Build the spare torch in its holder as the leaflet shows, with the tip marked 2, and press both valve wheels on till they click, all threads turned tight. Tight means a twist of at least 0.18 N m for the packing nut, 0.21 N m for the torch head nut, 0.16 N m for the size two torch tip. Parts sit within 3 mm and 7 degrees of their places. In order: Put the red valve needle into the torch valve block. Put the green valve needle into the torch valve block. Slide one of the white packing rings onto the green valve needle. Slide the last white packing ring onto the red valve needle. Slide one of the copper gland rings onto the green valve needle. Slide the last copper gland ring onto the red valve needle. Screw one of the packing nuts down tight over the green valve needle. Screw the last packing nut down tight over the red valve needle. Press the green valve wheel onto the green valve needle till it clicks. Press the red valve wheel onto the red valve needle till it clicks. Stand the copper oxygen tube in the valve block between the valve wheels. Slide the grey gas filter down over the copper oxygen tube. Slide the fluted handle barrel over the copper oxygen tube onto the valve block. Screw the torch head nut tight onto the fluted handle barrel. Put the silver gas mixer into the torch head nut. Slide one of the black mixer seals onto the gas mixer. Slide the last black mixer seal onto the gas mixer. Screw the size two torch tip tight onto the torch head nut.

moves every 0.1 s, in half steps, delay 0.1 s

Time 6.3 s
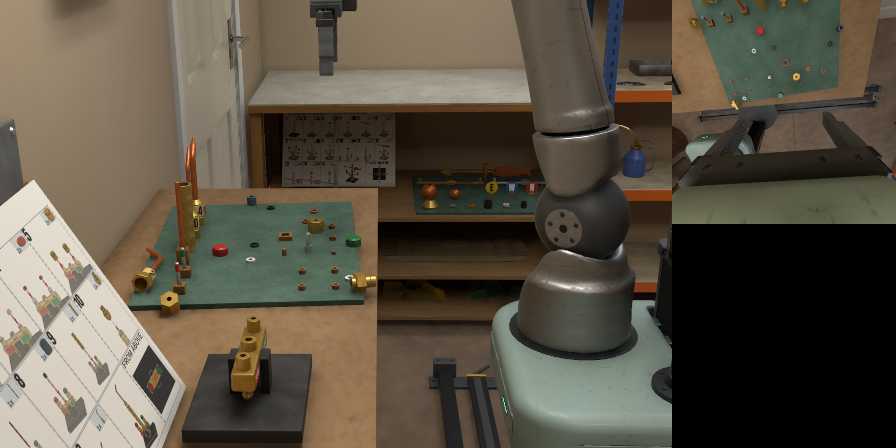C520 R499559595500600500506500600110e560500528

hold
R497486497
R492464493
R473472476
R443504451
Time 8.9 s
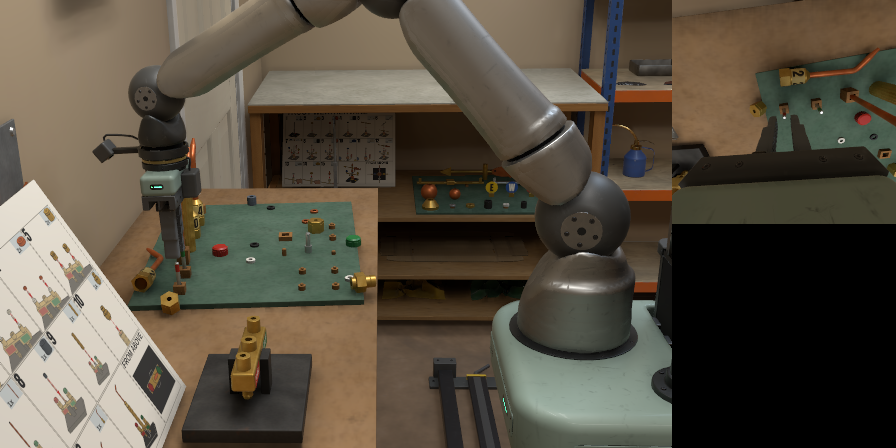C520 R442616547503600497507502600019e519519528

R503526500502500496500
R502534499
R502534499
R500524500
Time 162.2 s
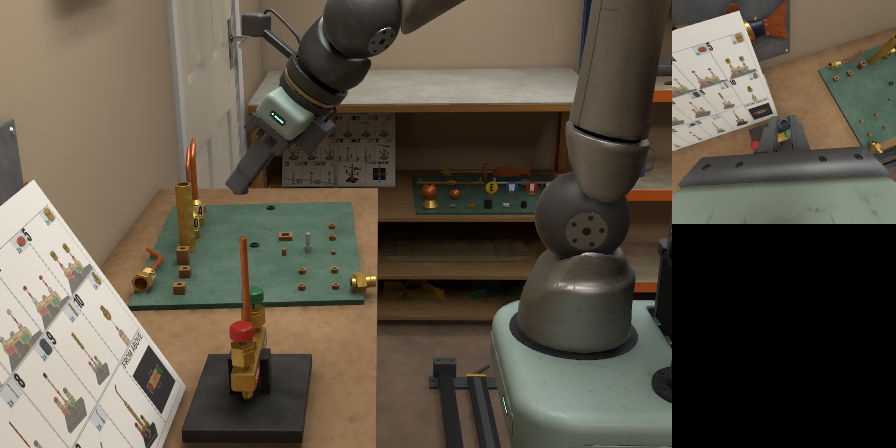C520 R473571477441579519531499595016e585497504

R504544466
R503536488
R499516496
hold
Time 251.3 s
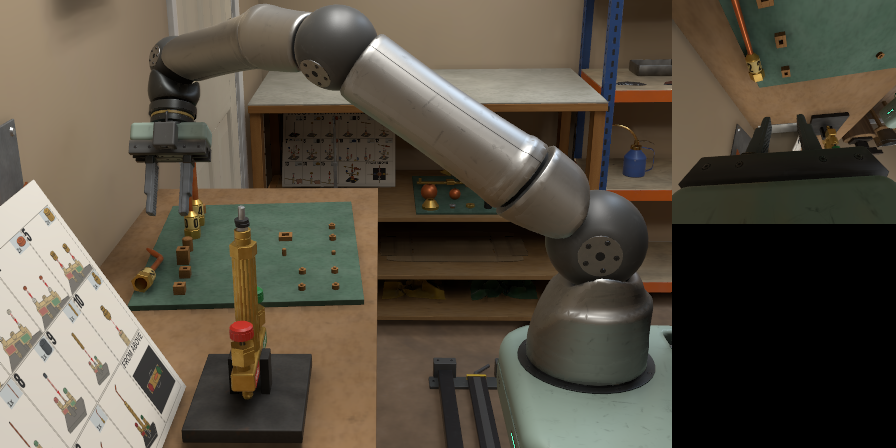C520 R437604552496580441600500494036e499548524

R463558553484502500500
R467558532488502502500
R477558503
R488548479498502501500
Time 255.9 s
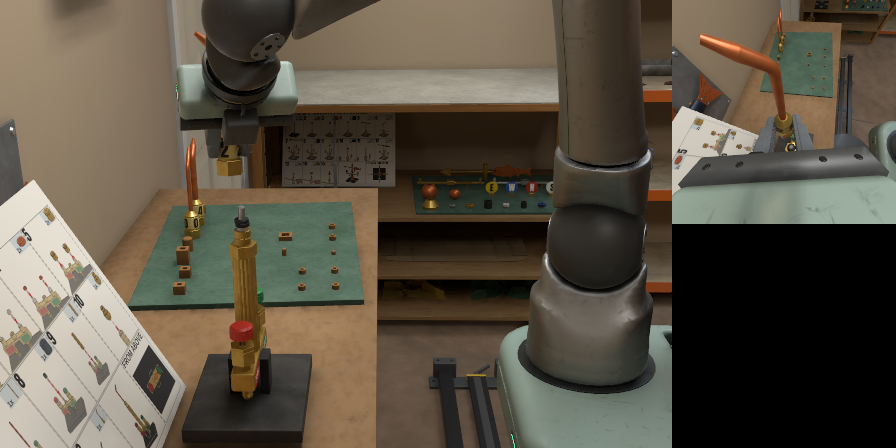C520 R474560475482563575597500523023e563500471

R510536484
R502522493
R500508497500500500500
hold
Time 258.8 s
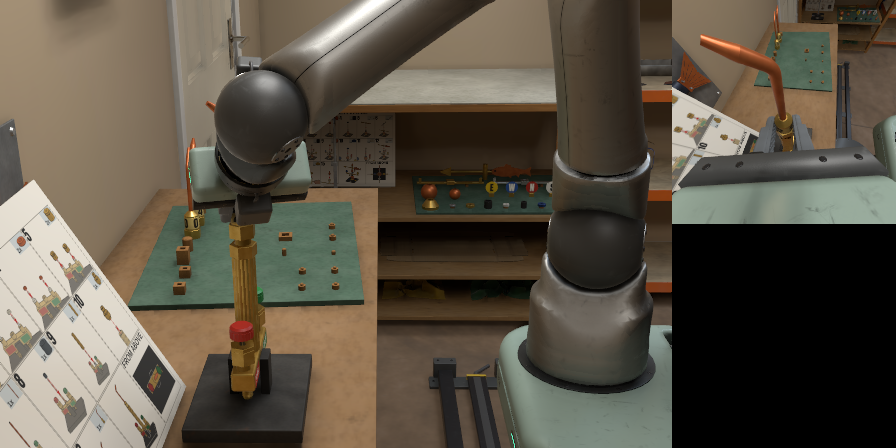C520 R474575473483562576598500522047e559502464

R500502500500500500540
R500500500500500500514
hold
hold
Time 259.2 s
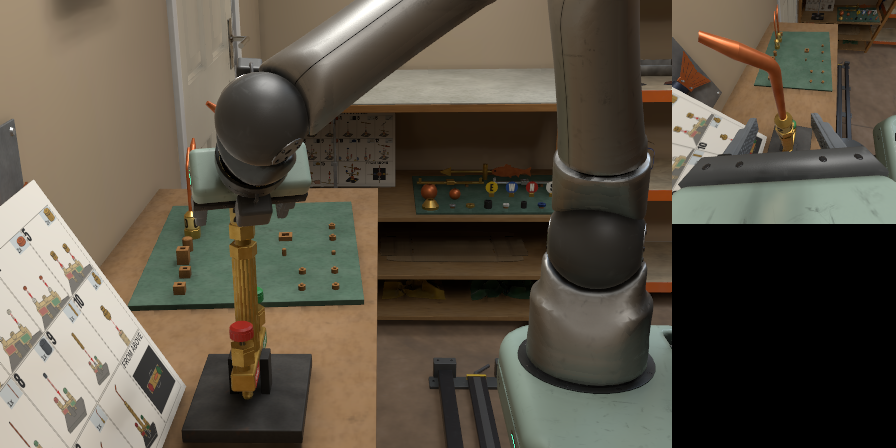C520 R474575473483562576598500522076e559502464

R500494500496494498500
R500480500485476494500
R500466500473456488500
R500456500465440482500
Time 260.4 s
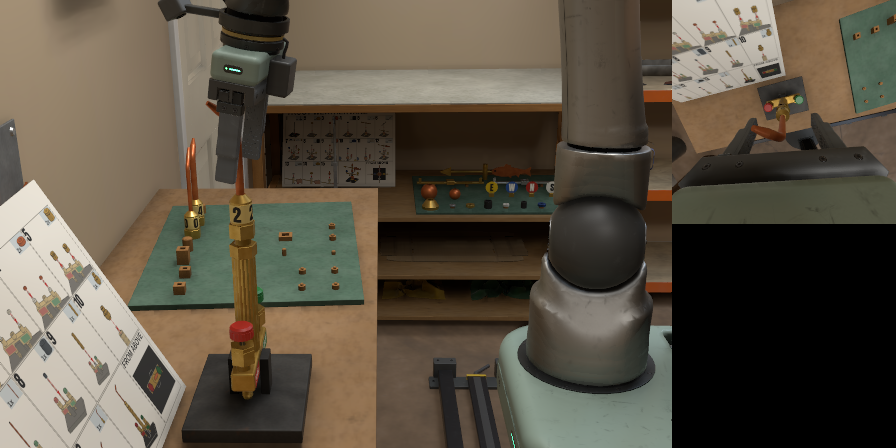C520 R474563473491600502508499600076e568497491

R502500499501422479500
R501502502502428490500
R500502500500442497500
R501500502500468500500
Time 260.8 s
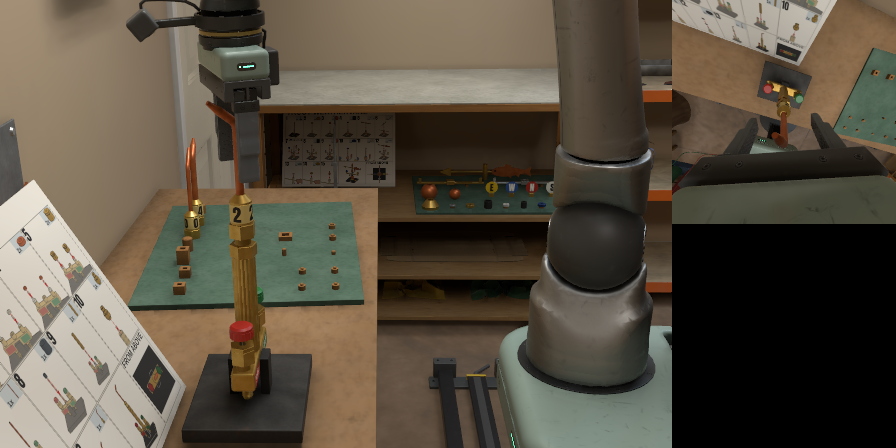C520 R475563473500600500454500589076e564498482

hold
hold
R500500500500500500460
R500500500500500500460
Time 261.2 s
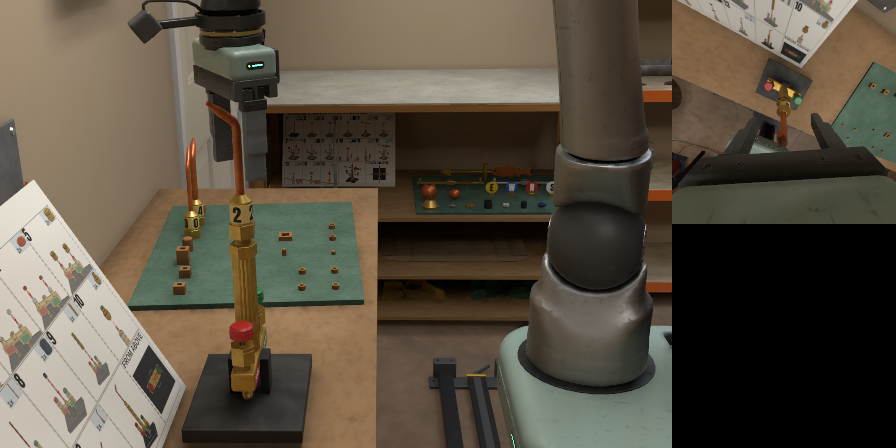C520 R475563473500600500453500588071e564498482

R500500500500500500460
R500500500500500500460
hold
hold
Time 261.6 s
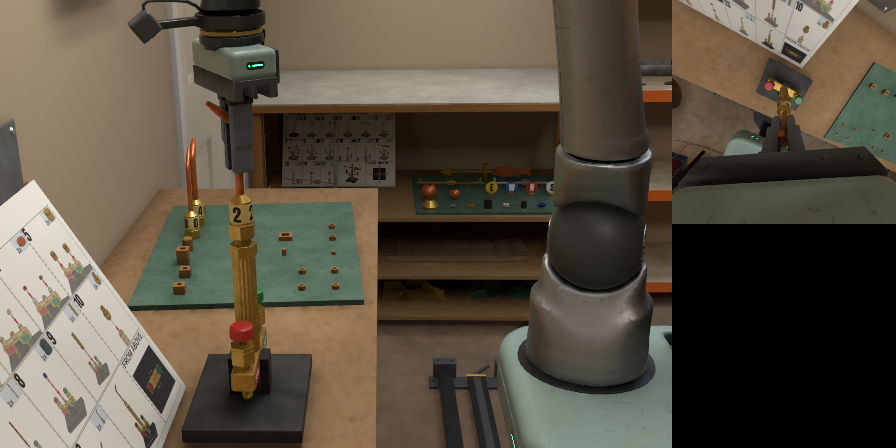C520 R475563473500600500453500588008e564498482

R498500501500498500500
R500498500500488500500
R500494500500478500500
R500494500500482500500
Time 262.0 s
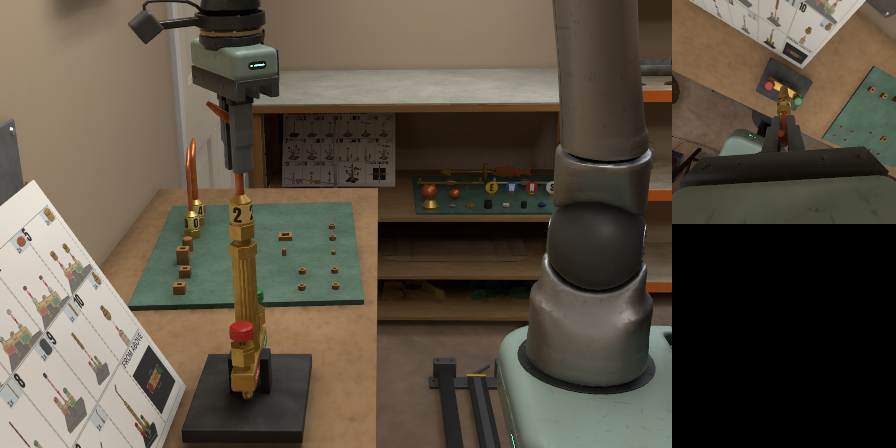C520 R475563473500600500446500584008e564498483

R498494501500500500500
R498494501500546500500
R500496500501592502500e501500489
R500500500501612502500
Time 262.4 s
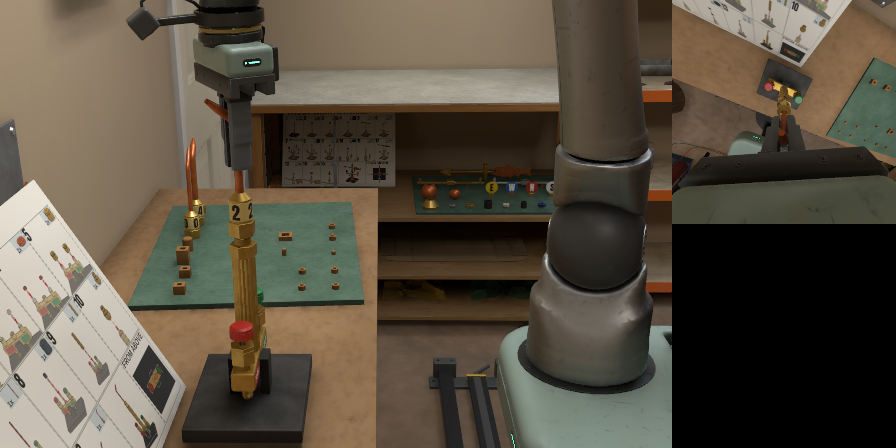C520 R474562473500600500476500597010e564498481

R502500499500614500500
R500500500499616498500
R502502499499616498500
R500500503500616500500e501502479
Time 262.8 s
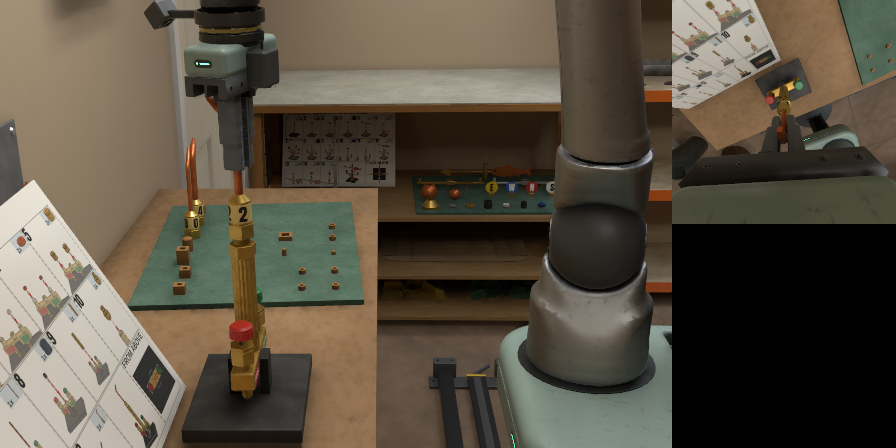C520 R475562472500600500568500573008e565498480

R497500503499616498500
R498500504500616500500
R498500504500608500500e499510454
R498500504500566500500
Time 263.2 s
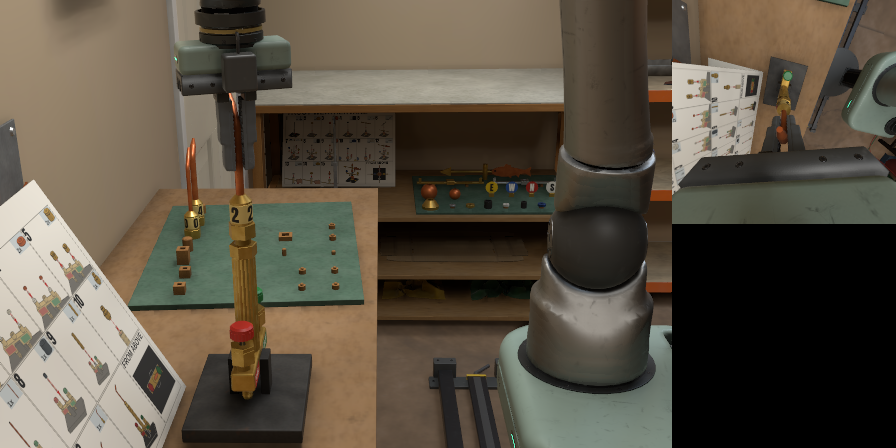C520 R475562472500600500600500502008e565499472

R501500504500524500500
R501504504
R501508504
hold
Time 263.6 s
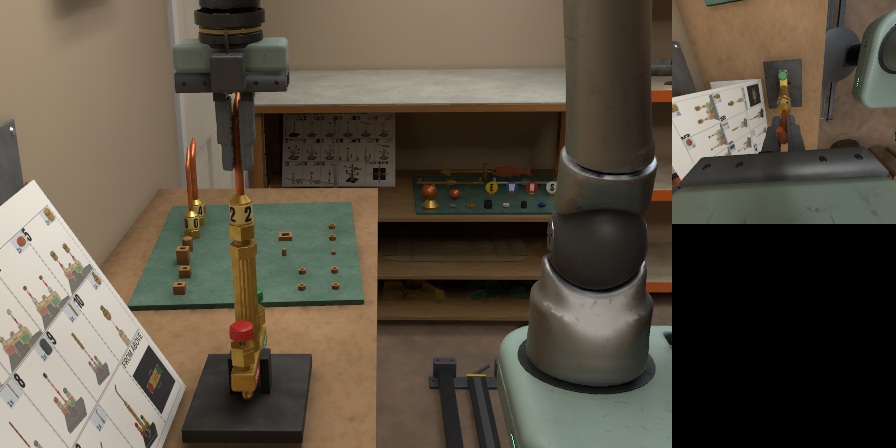C520 R475562472500600500600500497008e565500470

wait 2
R501508504500506500500
R501510504500540500500
R501510504499580498500
R501510504499598498500
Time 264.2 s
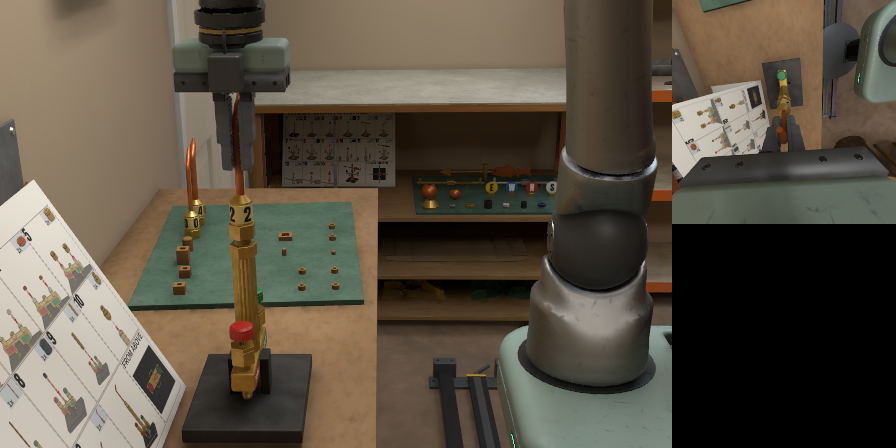C520 R474562472500600500597500476008e564501464

R501510504500600500500
R503510503500600500500
R503510503500600500500
R503510503500600500500
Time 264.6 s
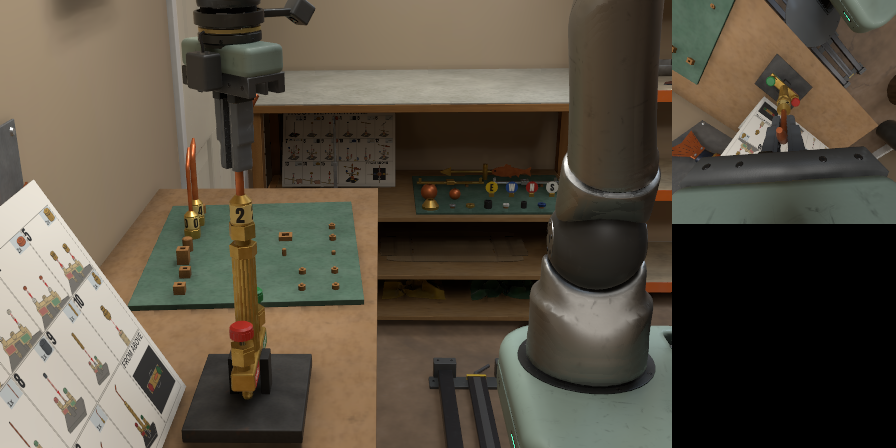C520 R474562472499600499553500415008e562508449

R504510502500592500500
R504508502499558498500
R504508502499520498540
R504508502500502500540
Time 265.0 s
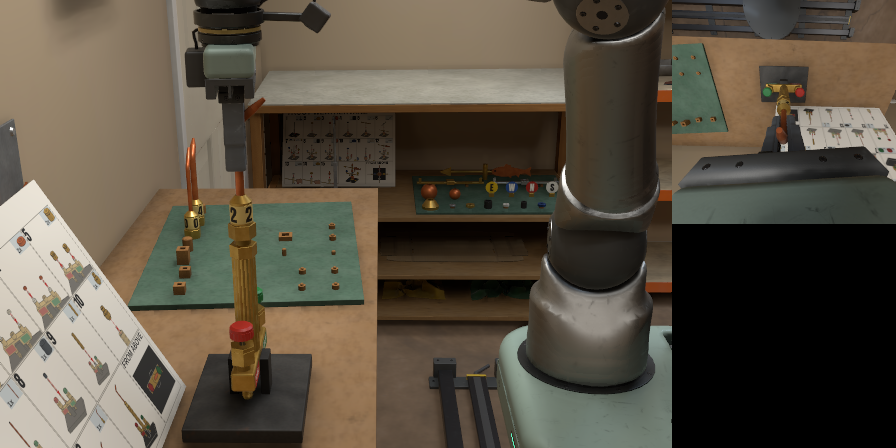C520 R474562472499600500502500400008e559514440

R503508500500500500540
R502502499500500500535
hold
R500500500
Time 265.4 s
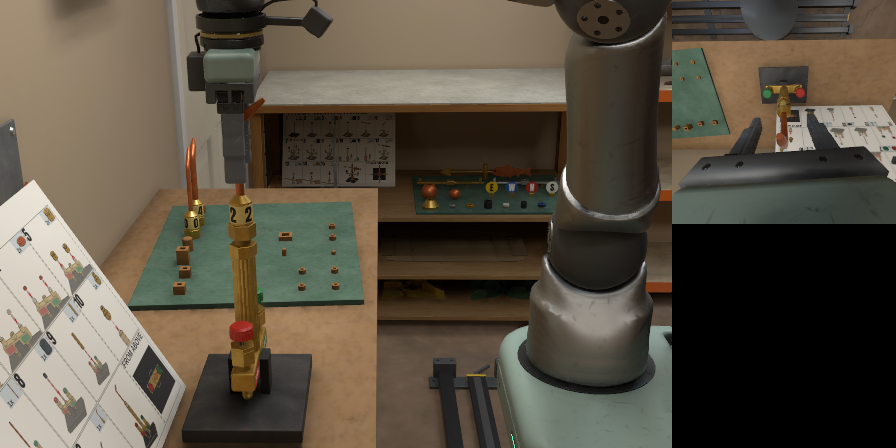C520 R475563472499600500502500400076e559514440

R499500498499492498500
R500500500500450500500
R501500502500406500500
R501500502500386500500
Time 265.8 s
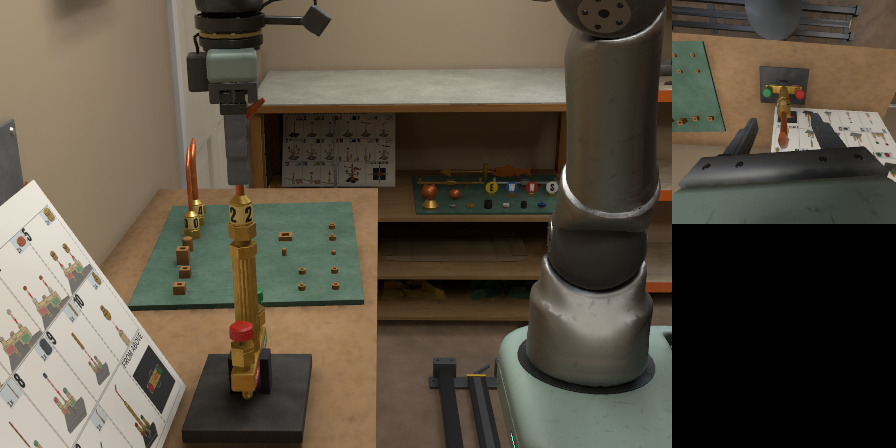C520 R475563472500600500528500404076e561509446

R497500500500382500500
R500500500500384500500e513462590
R500500500500384500500
R500500500500384500500
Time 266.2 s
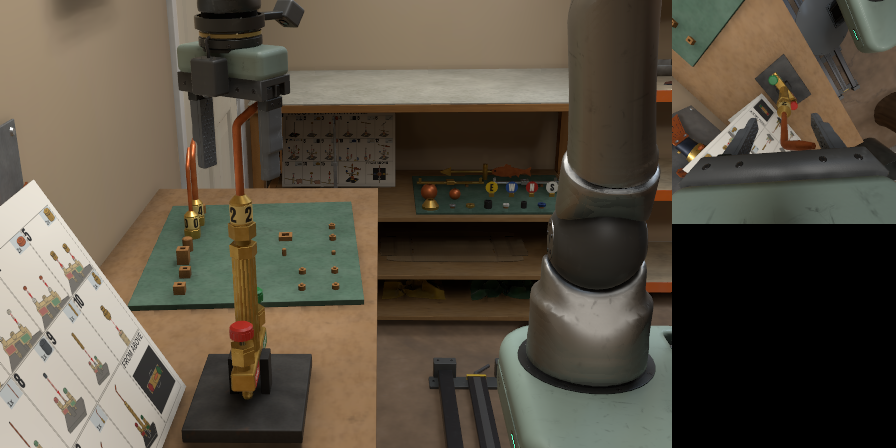C520 R475563473500600500592500461076e564501465

R500500500500382500500
R500500500500382500500
R501500502500384500500
R500500500500384500500
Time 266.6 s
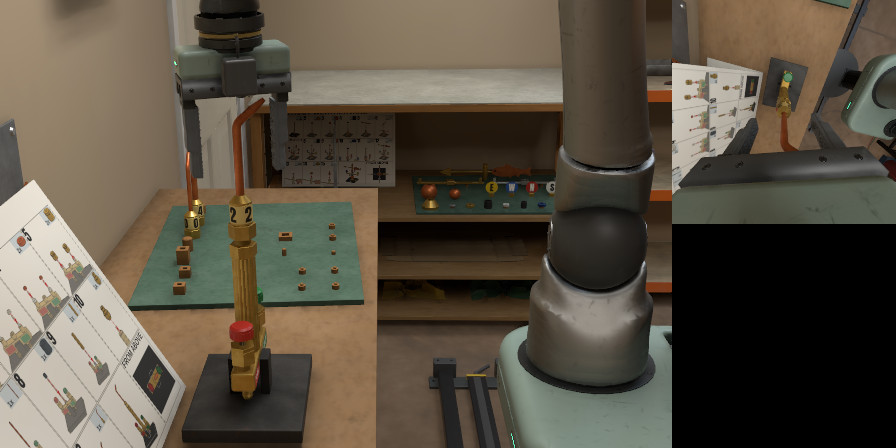C520 R475563473500600500587500549076e565498478

R500500500500384500500
R500500500500384500500
R500500500500392500500
R500500500500432500500
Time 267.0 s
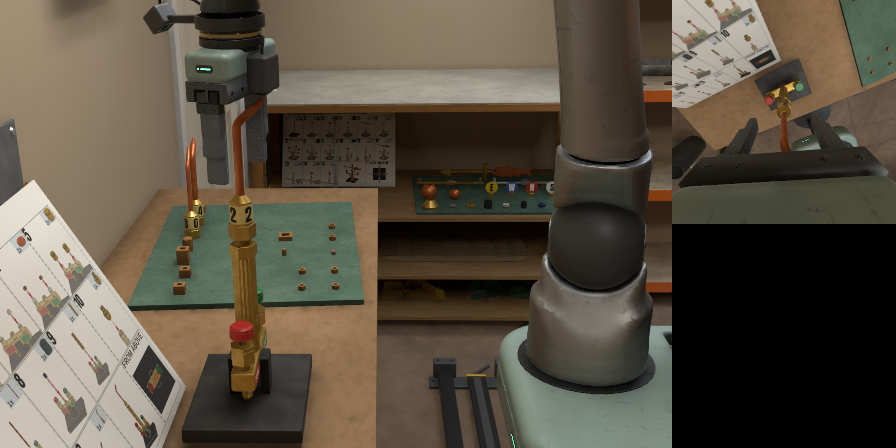C520 R475563473500600500518500598076e564498482

R500500500500476500500
hold
hold
R500500500500500500460
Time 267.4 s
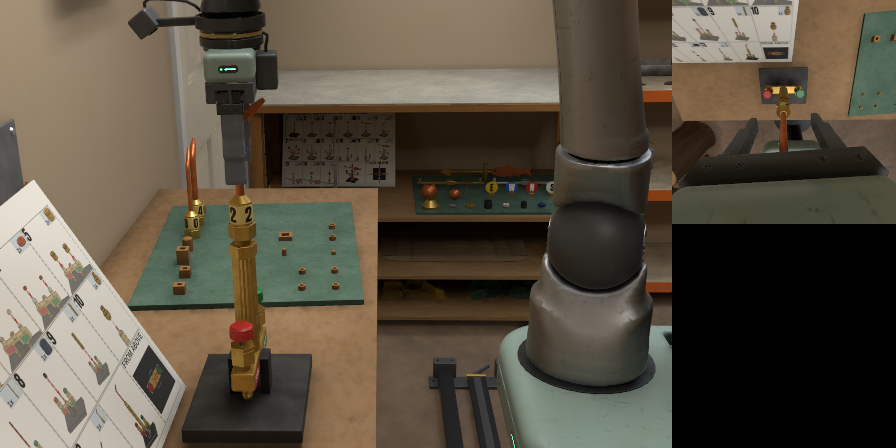C520 R475563473500600500498500600076e564498482

R500500500500500500460
R500500500500500500460
R500500500500500500460
hold
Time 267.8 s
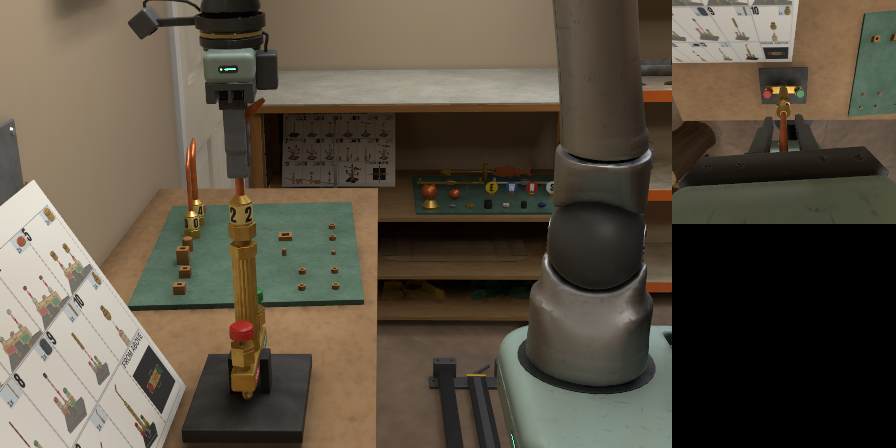C520 R475563472500600500498500600008e564498482

hold
R500500500500510500500e498500488
R500500500500550500500
R500500500500594500500
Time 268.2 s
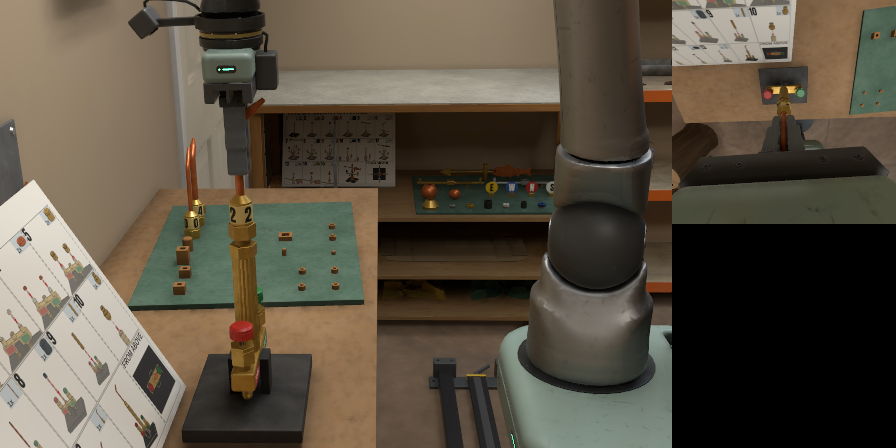C520 R475563472500600500514500599008e564498481

R500500500500614500500
R500502500500616500500e500504477
R500502500500616500500
R500502500500618500500
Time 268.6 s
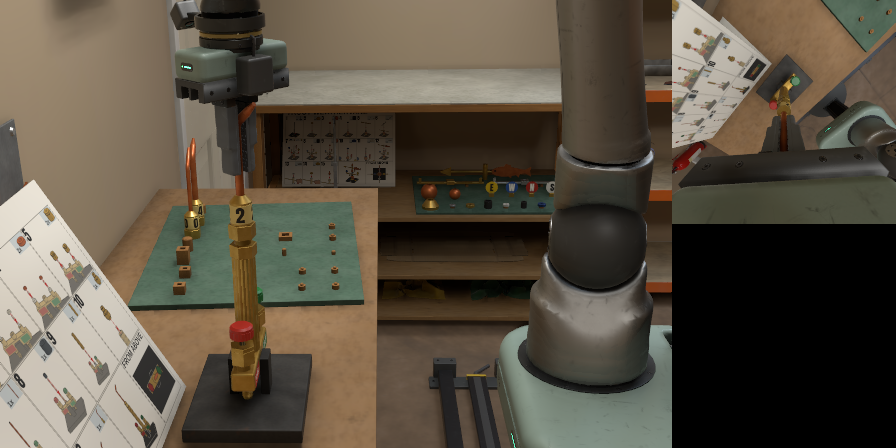C520 R475563472500600500591500542008e565499477

R500502500499618498500e500508459
R500502500500618500500
R500502500500618500500e499518429
R500502500500618500500
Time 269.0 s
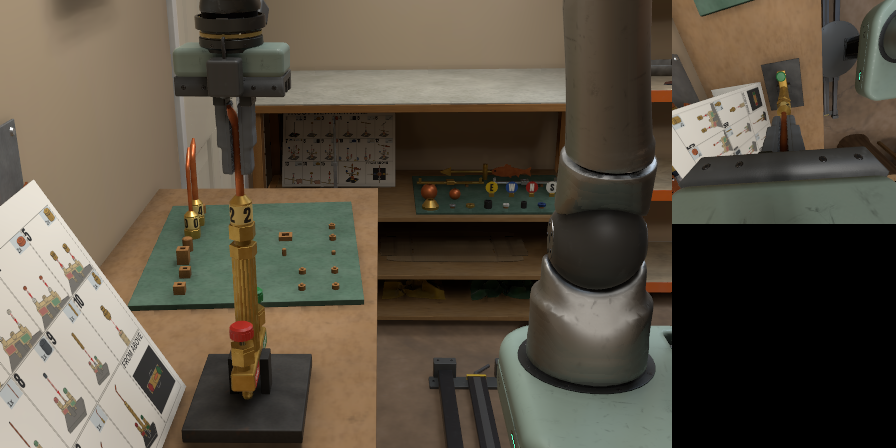C520 R475564472500600500594500465008e565501465

R500502500500618500500
R500502500500616500500
R500502500500616500500
R500500500500608500500
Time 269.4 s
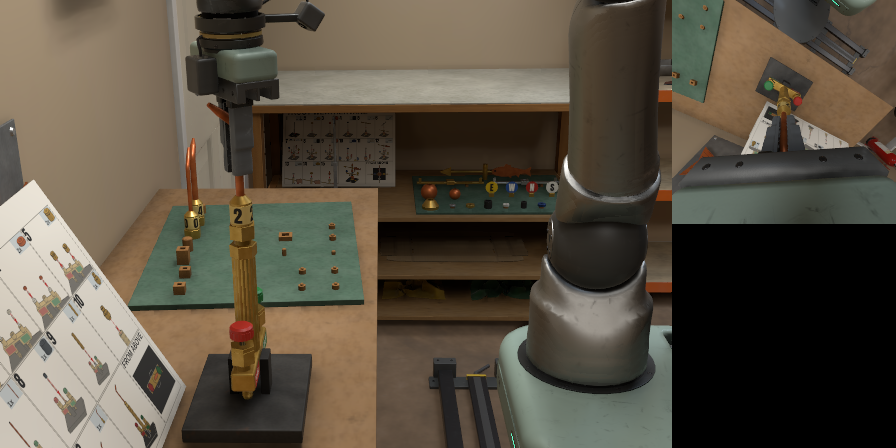C520 R474564472500600500522500402008e561509447

R500500500500568500500
R500500500500524500540
R500500500500504500540
R500500500500500500540
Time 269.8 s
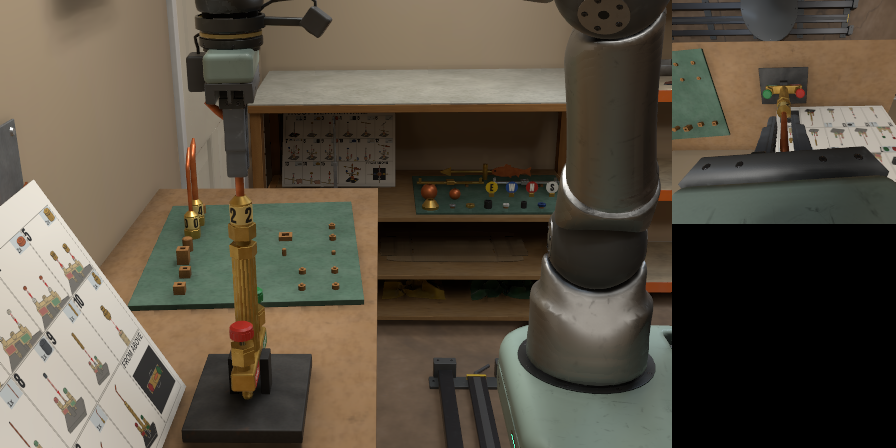C520 R475564472500600500501500400049e559513441

R500502500500498500527
hold
R500500500
R500500500500492500500
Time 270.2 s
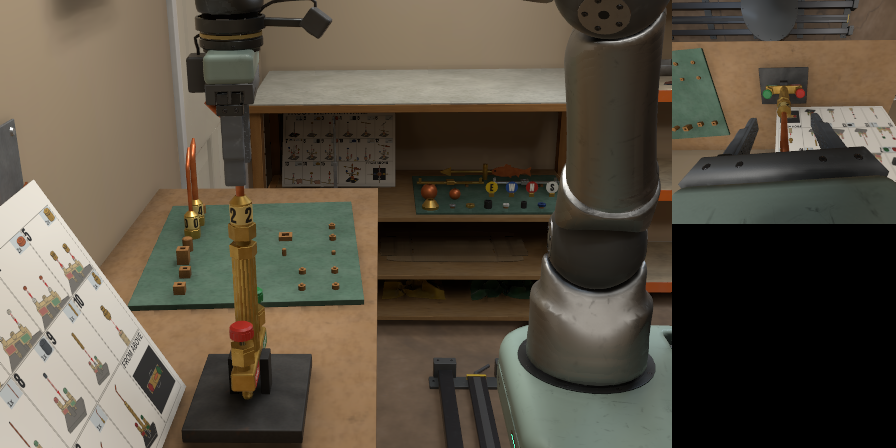C520 R475564472500600500502500400076e559513441

R500500500500450500500
R500500500500406500500
R501498502500386500500
R500500500500384500500e517458589
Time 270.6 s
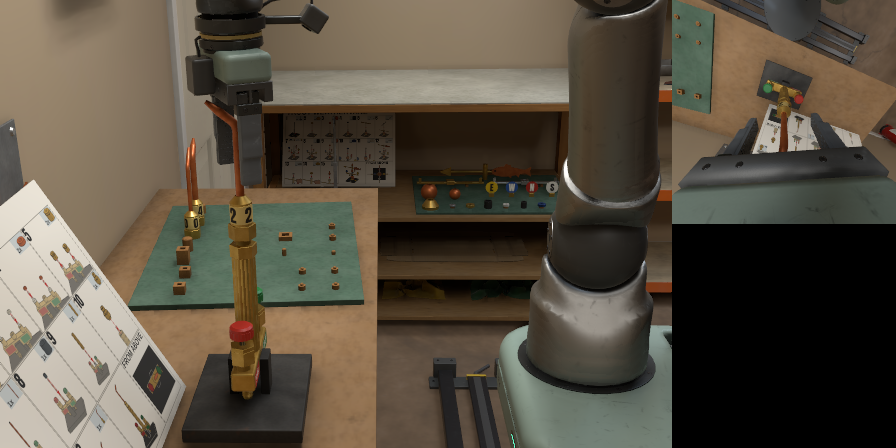C520 R475564472500600500567500425076e563506452

R500500500500384500500
R501498502500382500500
R500500500500382500500
R499500498499384498500
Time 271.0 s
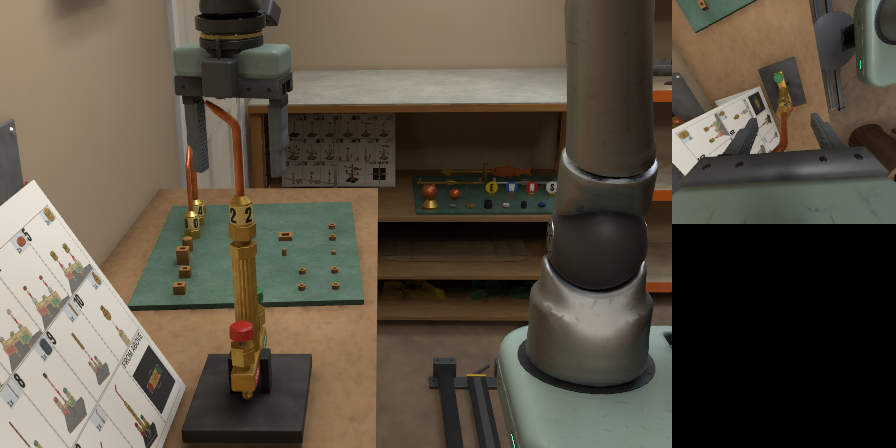C520 R475564473500600500600500506076e565500471

R500500500499384498500
R500500500500384500500
R501500502500384500500
R500500500500382500500e500498513
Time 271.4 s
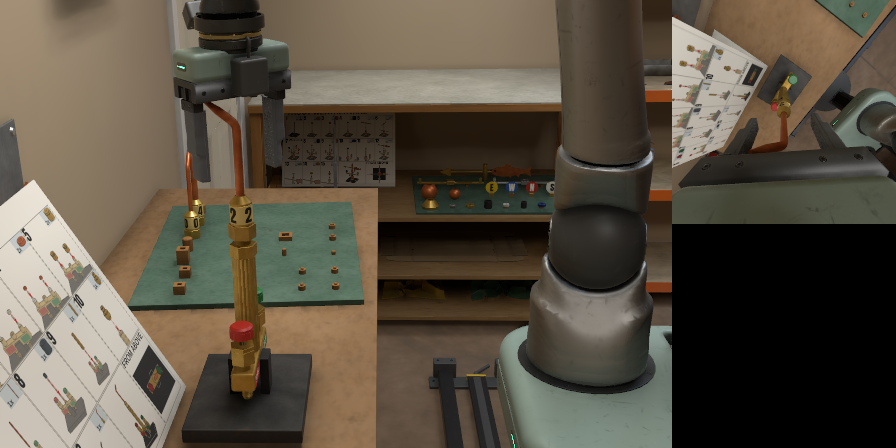C520 R475564473501600500567499574076e564498479

R500500500500382500500
R500500500500390500500
R498500501500434500500
R500500500500478500500
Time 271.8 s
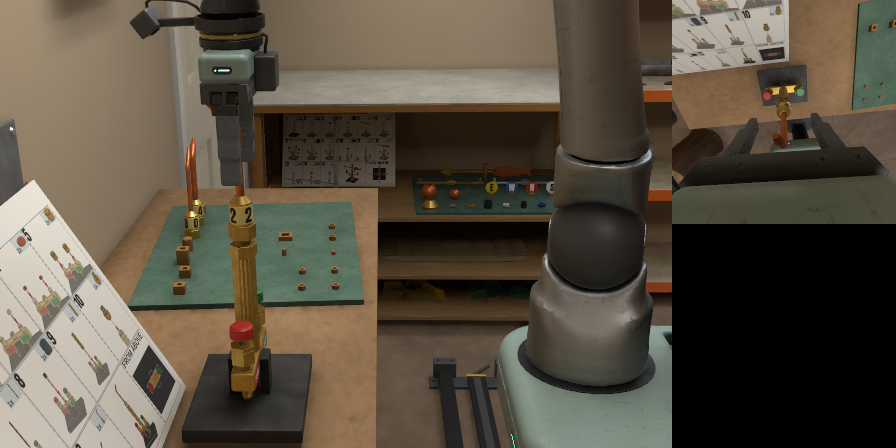C520 R475564473500600501498499600076e564498481

hold
hold
R500500500500500500460
R499500498500500500460
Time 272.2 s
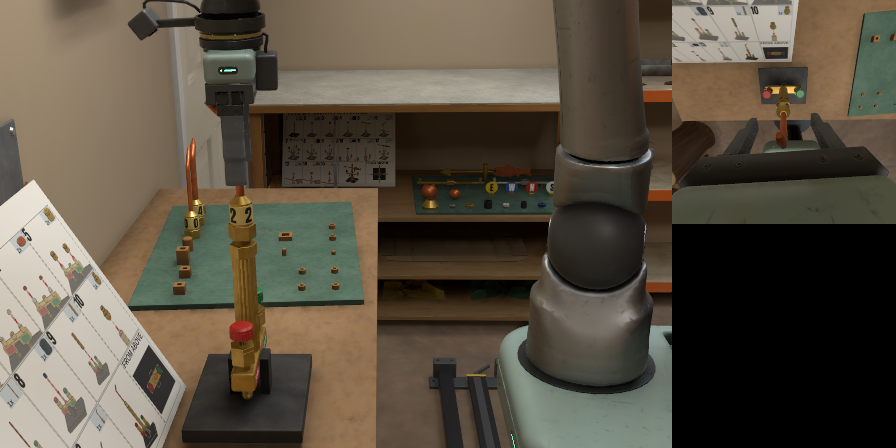C520 R475564473500600501498499600049e564498482

R500500500500500500460
R500500500500500500465
hold
hold
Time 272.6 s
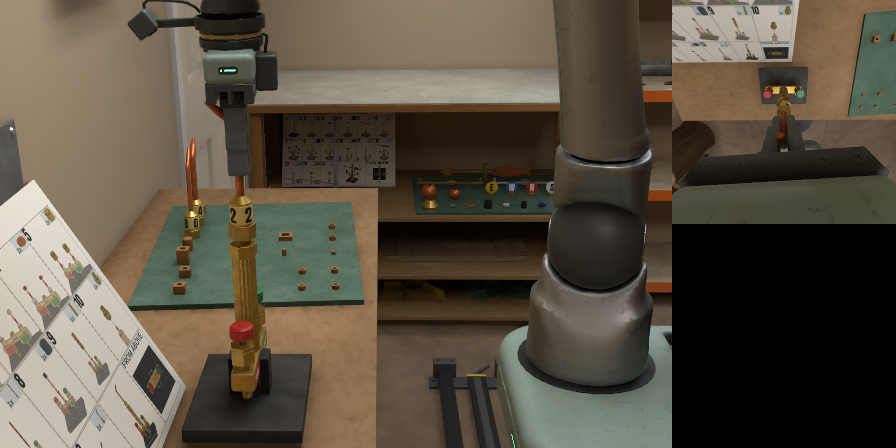C520 R475564472500600500498500600008e564498481

R500500500500510500500
R500500500500550500500
R500500500500594500500e500502487
R500500500500614500500
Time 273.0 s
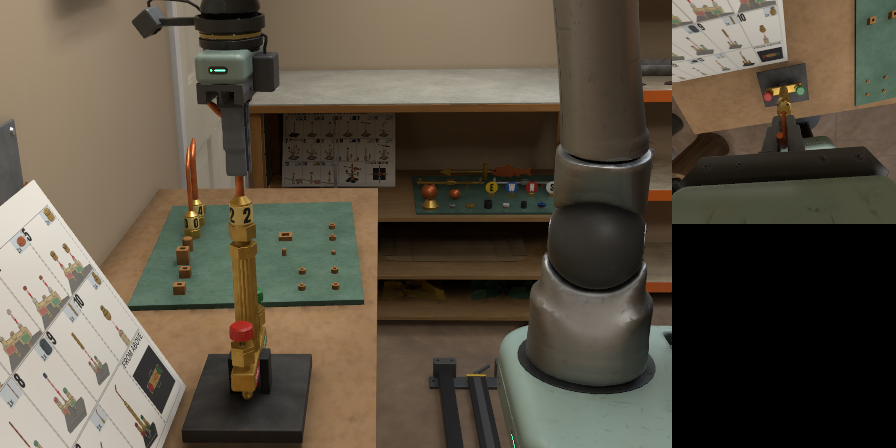C520 R475564472500600500535500594008e564498480

R500500500500618500500
R500500500500618500500e501502476
R500500500500616500500
R500500500500616500500
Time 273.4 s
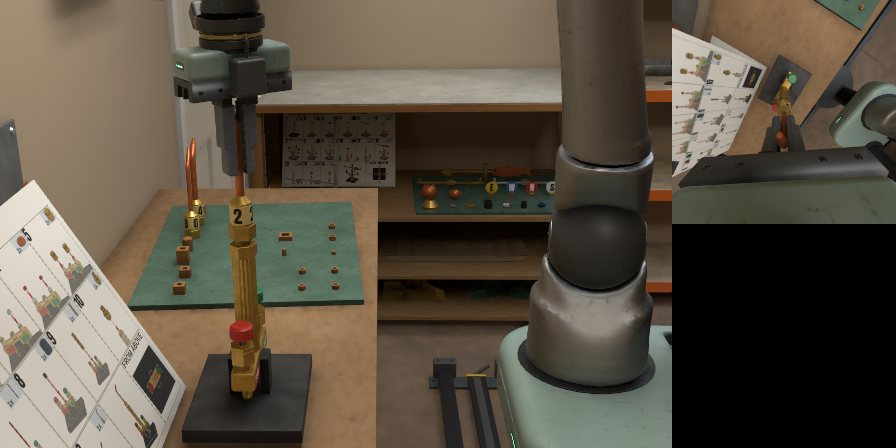C520 R475564472500600500598500521008e565499476

R500500500500618500500e500512446
R500500500500618500500
R500500500500618500500
R500500500500616500500
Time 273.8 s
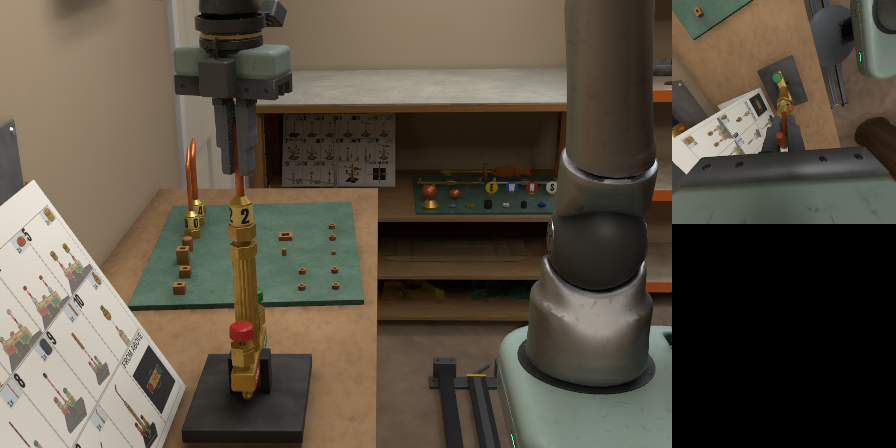C520 R475564472500600500584500445008e564502462

R500500500500616500500
R500500500500616500500
R500500500500610500500
R500500500500568500500
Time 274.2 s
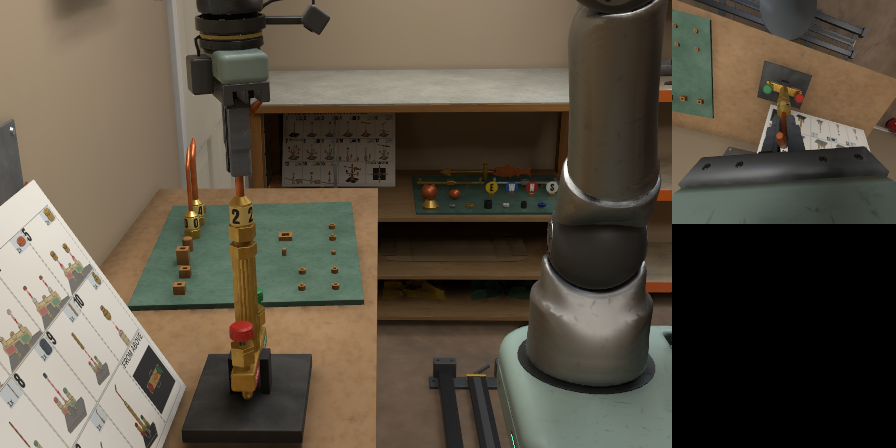C520 R475564472500600500512500401008e560511444

R500500500500522500540
R500500500500502500540
R500500500500500500540
R500500500500500500527
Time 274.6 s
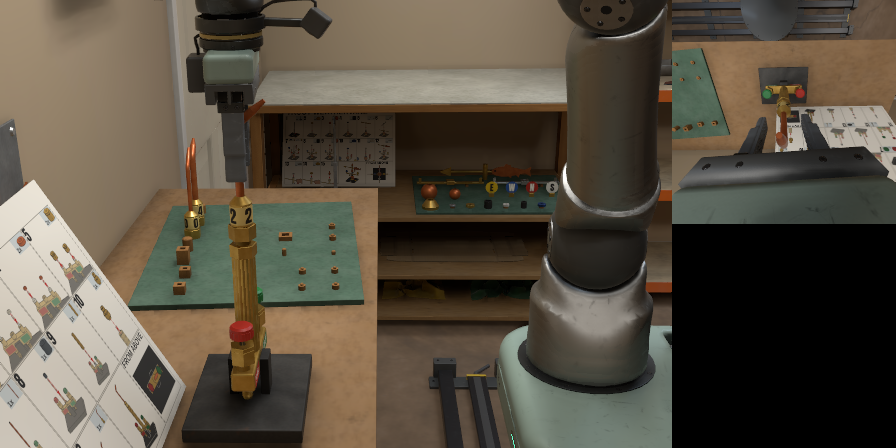C520 R474564472500600500501500400073e560512442

hold
hold
R500500500500490500500
R500500500500450500500
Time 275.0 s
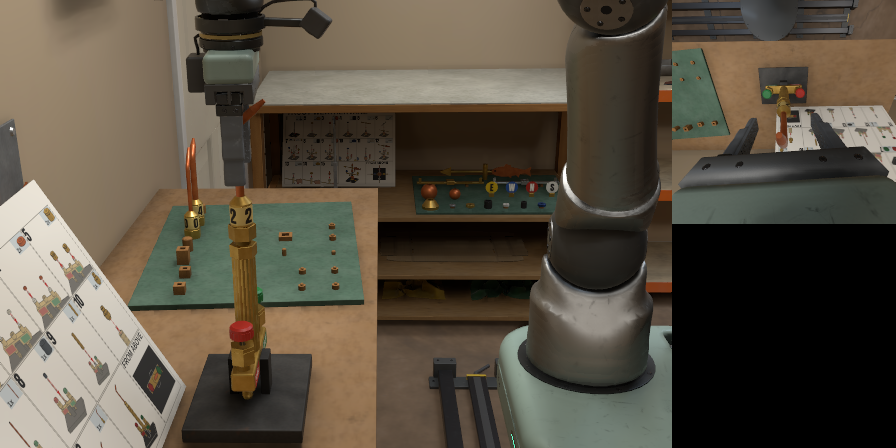C520 R474564472500600500504500400076e560512442

R501500502500406500500
R501500502500386500500
R500500500500384500500e515460588
R499500498500384500500
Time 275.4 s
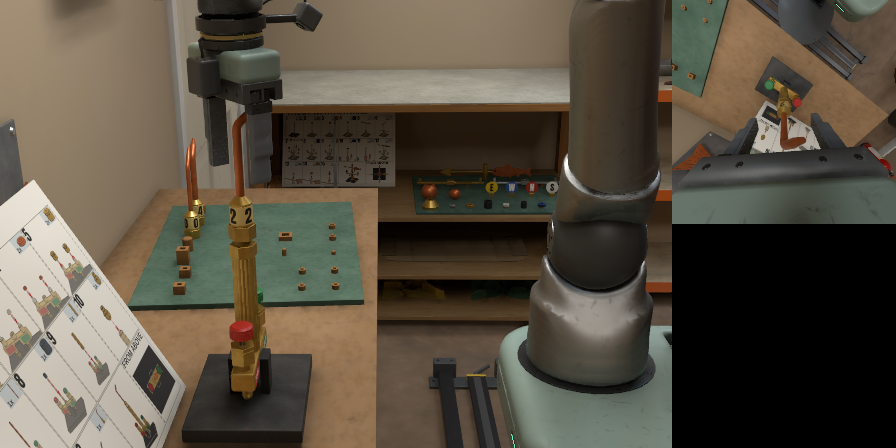C520 R475564472500600500581500442076e564504458

R498500501500384500500
R500500500500382500500
R500500500500382500500
R501500502500384500500
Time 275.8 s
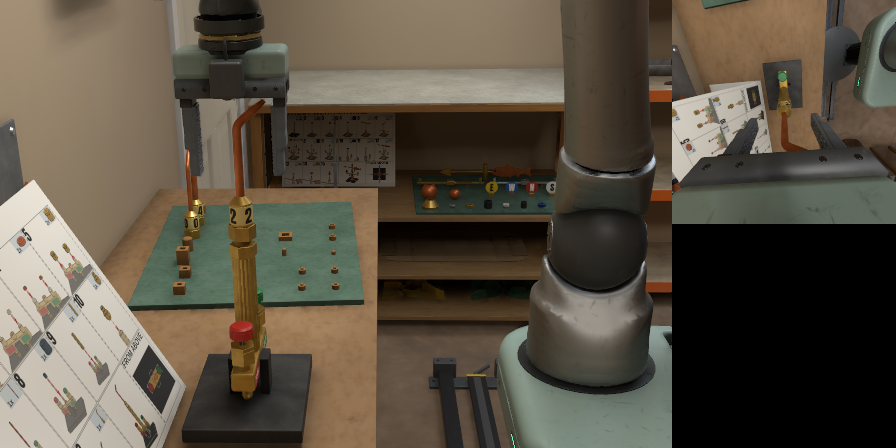C520 R475564472500600500598500517076e565499475

R500500500500384500500
R500500500499384498500
R500500500499384498500
R500500500500382500500
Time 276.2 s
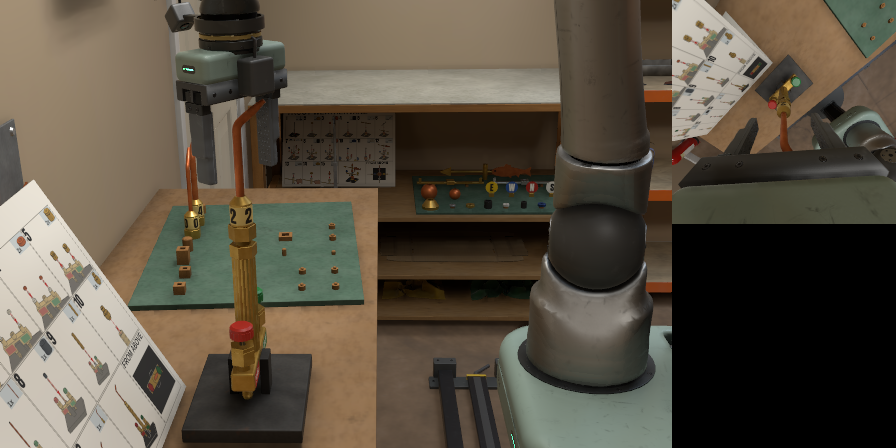C520 R474564472501600500549500587076e564498480

R500500500500390500500
R499500498500434500500e500500497
R500500500500478500500
R502500499500496500500
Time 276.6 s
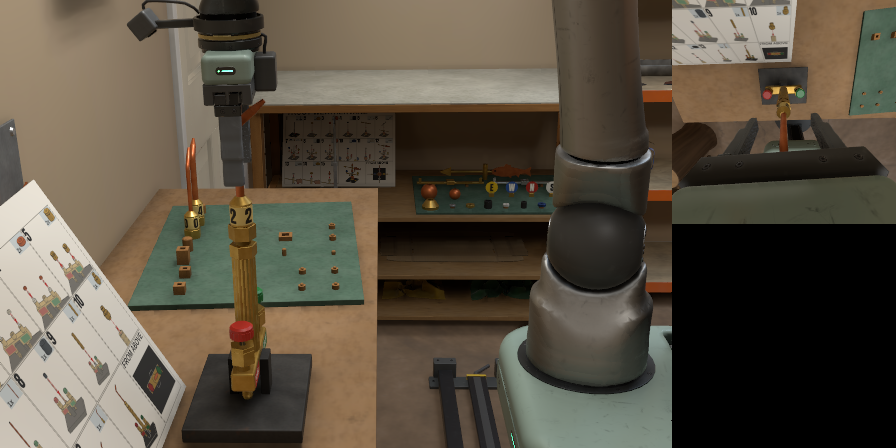C520 R475564472500600500498500600076e564498481

hold
R500500500500500500460
R500500500500500500460
R500500500500502500460
R500500500500502500460
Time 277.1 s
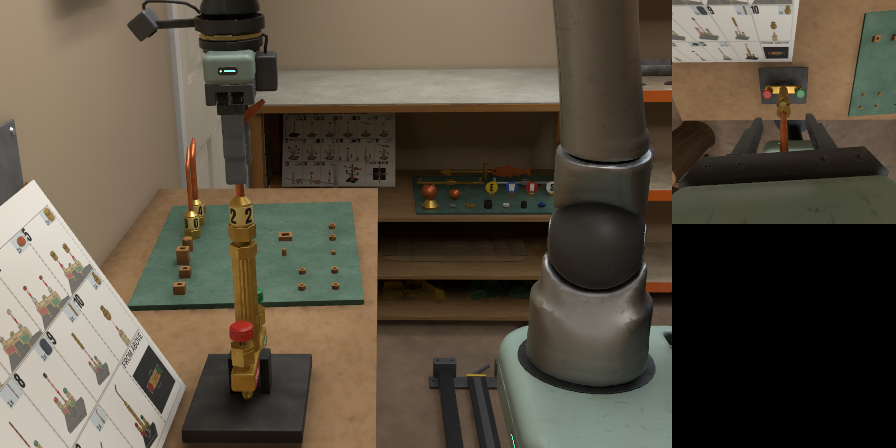C520 R475564473500600500498500600035e564498481

R500500500500500500464
hold
hold
hold
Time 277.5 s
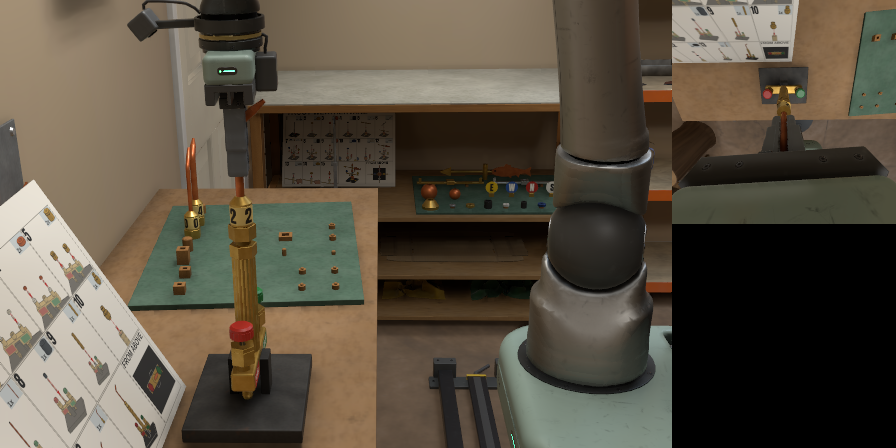C520 R475564472500600500498500600008e564498481

R500500500500508500500
R500500500500550500500
R500500500500594500500
R500500500500614500500e500502484
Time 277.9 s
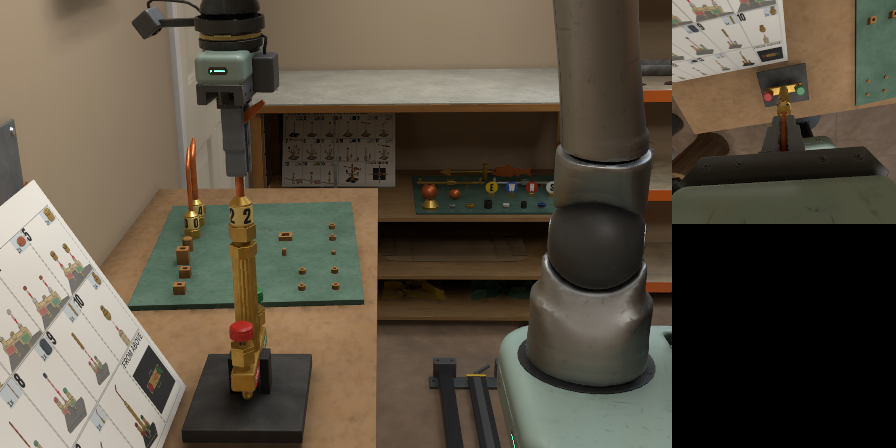C520 R475564472500600500545500589008e564498481

R500500500500618500500
R500500500500618500500
R500500500500618500500e502504473
R500500500500618500500
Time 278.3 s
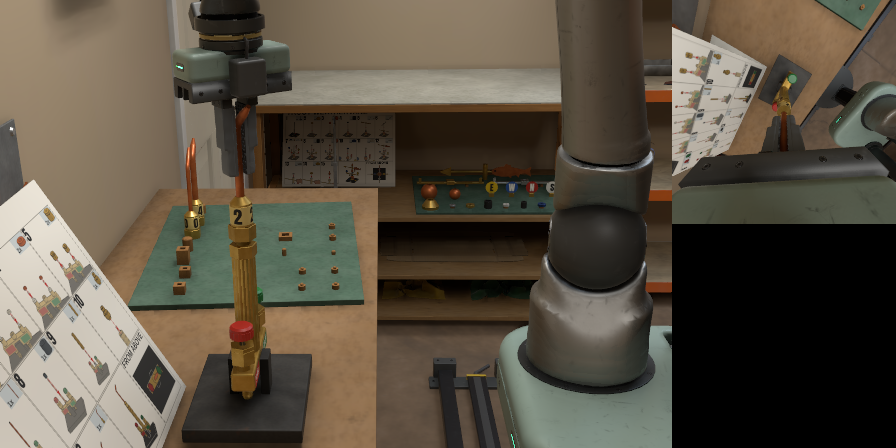C520 R475564472500600500595500531008e565499476

R500500500500616500500
R500500500500616500500e500514436
R500500500500618500500
R500500500500618500500
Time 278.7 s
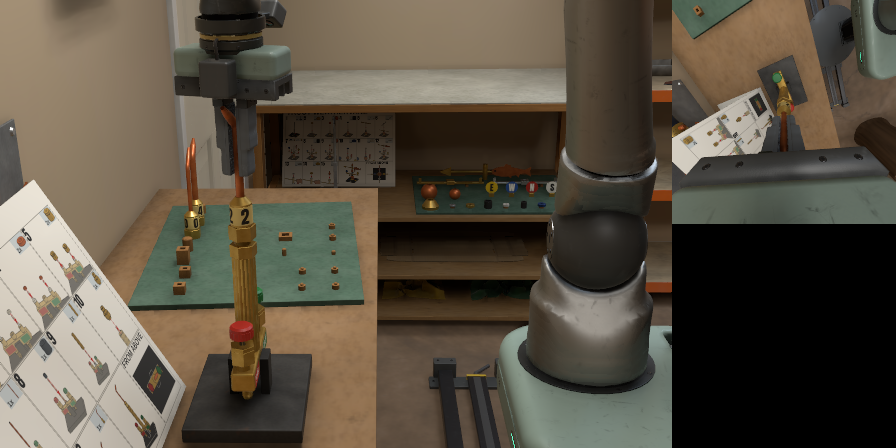C520 R475564472500600499577500436008e565502463

R500500500500616500500
R500500500500616500500
R500500500500608500500
R500500500500568500500
